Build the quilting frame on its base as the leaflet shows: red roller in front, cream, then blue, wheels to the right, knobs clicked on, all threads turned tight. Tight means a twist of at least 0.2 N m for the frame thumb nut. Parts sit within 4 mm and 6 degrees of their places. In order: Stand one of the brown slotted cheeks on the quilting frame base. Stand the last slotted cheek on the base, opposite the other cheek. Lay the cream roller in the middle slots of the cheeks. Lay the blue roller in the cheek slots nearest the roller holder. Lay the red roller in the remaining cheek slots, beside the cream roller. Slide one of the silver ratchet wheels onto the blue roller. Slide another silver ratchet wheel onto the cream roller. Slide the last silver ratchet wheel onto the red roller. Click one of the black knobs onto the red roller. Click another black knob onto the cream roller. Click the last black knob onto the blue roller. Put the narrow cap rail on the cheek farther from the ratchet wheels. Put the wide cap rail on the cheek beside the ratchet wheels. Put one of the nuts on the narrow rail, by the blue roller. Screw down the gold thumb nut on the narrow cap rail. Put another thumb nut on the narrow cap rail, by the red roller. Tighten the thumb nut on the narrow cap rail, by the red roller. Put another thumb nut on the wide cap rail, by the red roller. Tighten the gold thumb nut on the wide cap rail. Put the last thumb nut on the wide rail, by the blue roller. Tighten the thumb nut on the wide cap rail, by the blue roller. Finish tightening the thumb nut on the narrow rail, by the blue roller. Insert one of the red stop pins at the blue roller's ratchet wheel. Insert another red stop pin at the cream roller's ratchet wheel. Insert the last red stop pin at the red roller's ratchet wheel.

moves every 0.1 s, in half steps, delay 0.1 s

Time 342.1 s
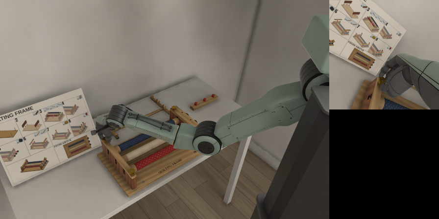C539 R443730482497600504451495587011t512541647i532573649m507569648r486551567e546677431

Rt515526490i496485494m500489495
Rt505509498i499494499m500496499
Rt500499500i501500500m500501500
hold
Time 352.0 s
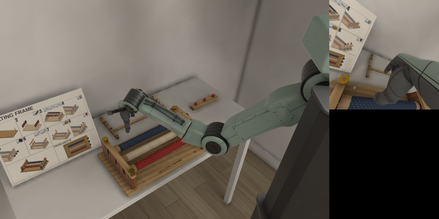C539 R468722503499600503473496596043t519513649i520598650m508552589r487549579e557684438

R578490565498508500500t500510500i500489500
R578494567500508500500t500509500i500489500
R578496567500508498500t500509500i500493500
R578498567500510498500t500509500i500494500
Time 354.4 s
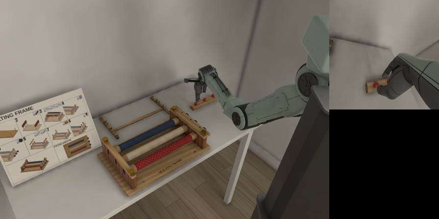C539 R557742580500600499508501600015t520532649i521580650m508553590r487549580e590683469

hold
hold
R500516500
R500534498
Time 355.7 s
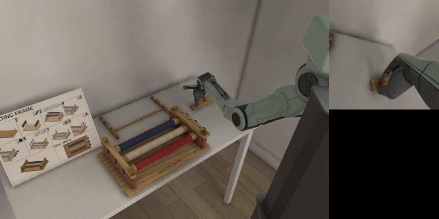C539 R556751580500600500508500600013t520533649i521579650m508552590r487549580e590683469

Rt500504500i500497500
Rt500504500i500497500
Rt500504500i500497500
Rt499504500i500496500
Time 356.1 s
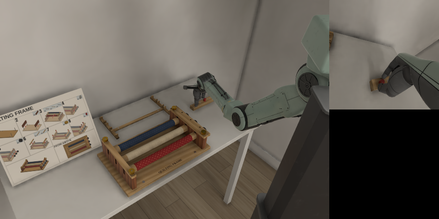C539 R556751580500600500508500600006t520539649i521576650m508552589r487549580e590683469

Rt499504500
Rt500504500i501496500
Rt500502499i500498499
Rt501507498i501493498m500500498r500500498
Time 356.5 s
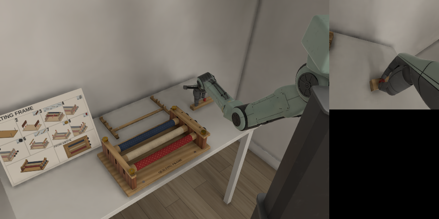C539 R556751580500600500508500600002t519541649i521573650m508552589r487549580e590683469

Rt502513496i502488496m500500496r500500496
R500488500t502515495i502487496
R500468500t502515495i502486496m500500496r500500496
R496452492m500500496r500500497
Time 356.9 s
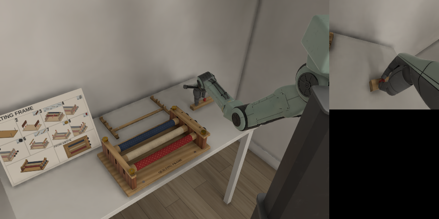C539 R556749580500600500508500600000t519543648i521572650m508553586r487549576e590684469

R489442478m500500496r500500497
R477442457m500500496r500501497
R464448433
R455454419m500500496r500501497
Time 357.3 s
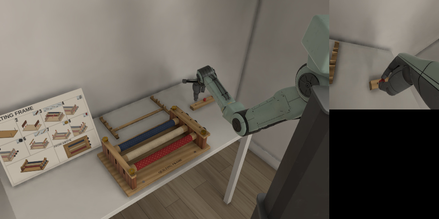C539 R552735571499600501508499600000t519543648i521572650m508553581r487550572e590688461

R451456416
R453456416m500500497r500501497
R453456416m500501497
R453456418
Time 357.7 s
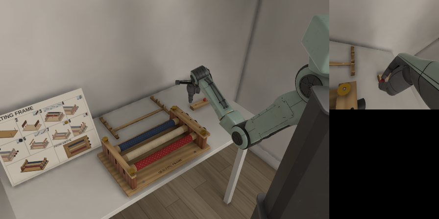C539 R541725552499600502508498600000t519543648i521572650m508553577r487551569e588693451

R455458419r500501499
R462474431
R472502453
R485518474
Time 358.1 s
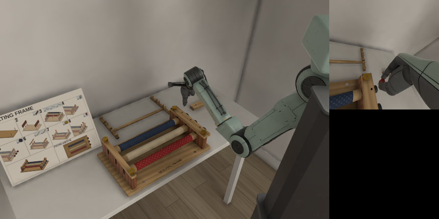C539 R534719538499600501508499600001t519543648i521572650m508554575r487551568e586695445

R494522490
R500516498
hold
hold
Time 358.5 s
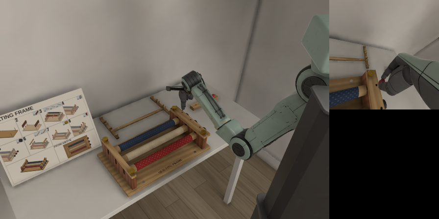C539 R533723536500600500508500600001t519543648i521572650m508554575r487552568e586696443

hold
R498504498500500502500
R498510496502500504500
R500514496
R500512496502500502500
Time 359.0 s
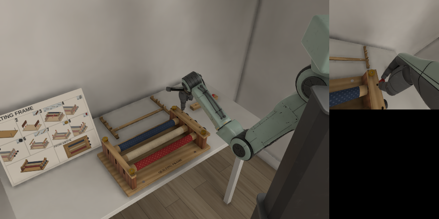C539 R532724536498600501508499600001t519543648i521572650m508554575r487552568e587696442

R500512498
R500514500
R500518500
R500520500
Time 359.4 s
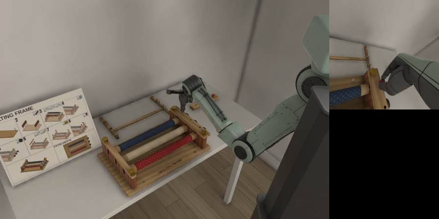C539 R532727535497600502508498600001t519543648i521572650m508554575r487552568e588697441

R502514500
hold
R500500500
hold
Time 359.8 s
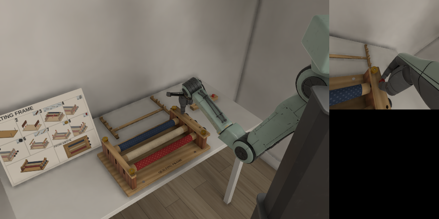C539 R533730535497600502508498600001t519543648i521572650m508554575r487552568e589697440

hold
hold
Rt501507498i501493498
Rt500499500i500499500
Ri500501500
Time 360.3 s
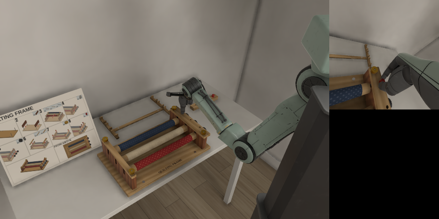C539 R532730535497600502508498600001t519543648i521572650m508554575r487552568e589697440

hold
Rt500500499i500501500
Rt500499500i500501500
Rt500495500i499505500m500500501r500500501
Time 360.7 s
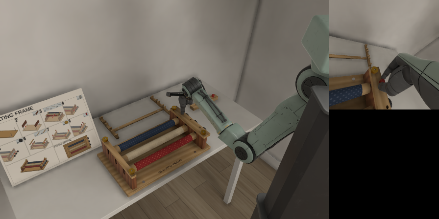C539 R532730535497600502508498600004t519541648i521574650m508554575r487552568e589697440

Rt501490500i499509499m500500502r500498505
Rt501492500i499506499m500499509r500499506
Ri499503500m500499506r500499506
Ri500500501m500498509r500499506
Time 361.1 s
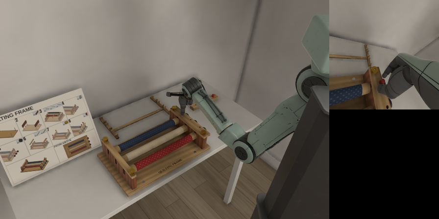C539 R532730535497600502508498600015t520533648i520581649m508553578r487550572e589697440

Rm499500506r500499505
R500488500i500499500m499500506r500499504
R500468500
R506458510
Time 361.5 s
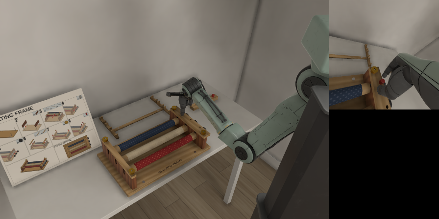C539 R532728535497600502508498600016t520532648i520581650m508552588r487549579e588697441

R519464527
R536486549498500498500r500500501
R548514568
R557530580
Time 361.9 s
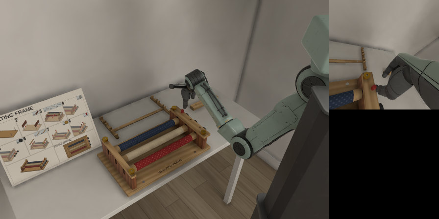C539 R536722541498600501508499600016t520532648i520581650m508552589r487549579e588695445

R557534582
R559534582
R559532580500500498500
R559534580
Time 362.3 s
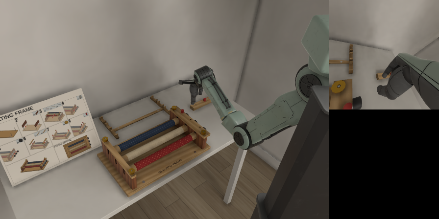C539 R549729559498600500507500600016t520532648i520581650m508552589r487549580e590692454

R557534582
R557534582
R557532578
R550528570
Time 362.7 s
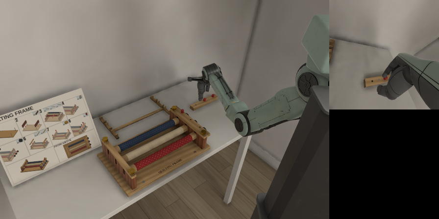C539 R562737577499600499507501600016t520532648i520581650m508552589r487549580e593686466

R540524557
R525516537502500498500
R511506516
hold
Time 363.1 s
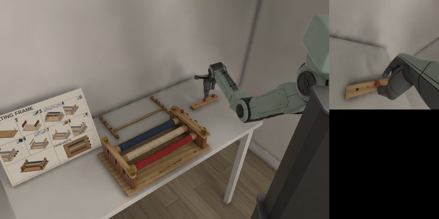C539 R571742590500600499507501600016t520532648i520581650m508552589r487549580e595679477

hold
hold
R498518498
R498536498
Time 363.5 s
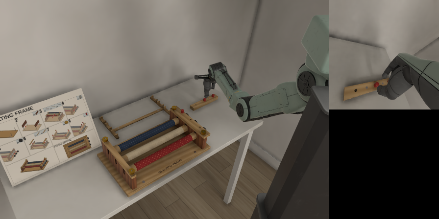C539 R571742590500600500507500600016t520532648i520581650m508552589r487549580e595679477

R496542498
R496536498502502500500
R498522498
hold
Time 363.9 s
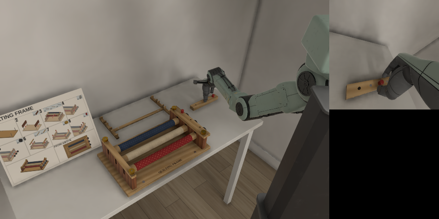C539 R570750590500600500508500600016t520532648i520581650m508552589r487549580e594678478

hold
Ri500498500
Rt500504500i501495500
hold
Ri501494500
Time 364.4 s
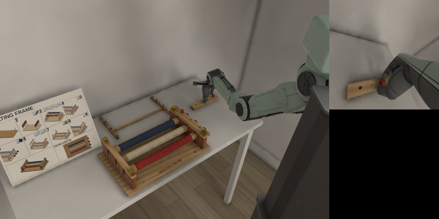C539 R570751590500600500508500600015t520532648i521580650m508552589r487549580e594678477

Rt500503500i500495500
Ri500495500
Rt500503500i500495500
Rt499503500i500494500
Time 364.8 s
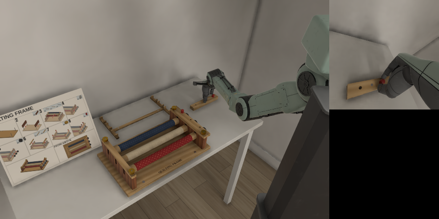C539 R570751590500600500508500600007t520537648i521573650m507552589r487549580e594678477

Rt500503500i501494500
Rt500503500i500500499
Ri501494498r500500499
Rt501508498i502489496m501500497r500500497
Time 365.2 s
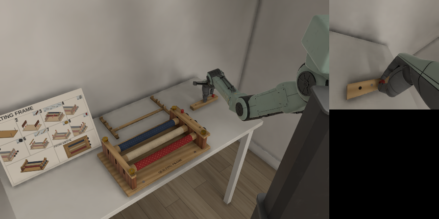C539 R570751590500600501508499600004t520539649i522570651m507552589r487549580e594678477

Rt501513496i503483495m501500496r500500496
Rt501514495
R500496498t501515495i502484494m500500496r500500497
R500478498m500500496r500500497
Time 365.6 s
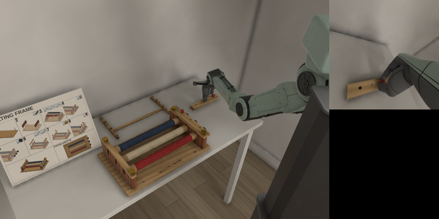C539 R570751590500600501508499600002t520540648i522569651m508552586r487549576e594678477

R500460496t502514496m500500496r500500497
R493446484m500500496r500500497
R485442466m500500496r500501497
R476452443
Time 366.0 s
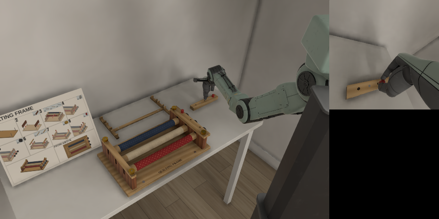C539 R570743588500600501508499600002t519540648i522568650m508553581r487549573e595681475

R467464423i503484495m500500497r500501497
R461470411
R461470407m500501498r500501497
R463468407
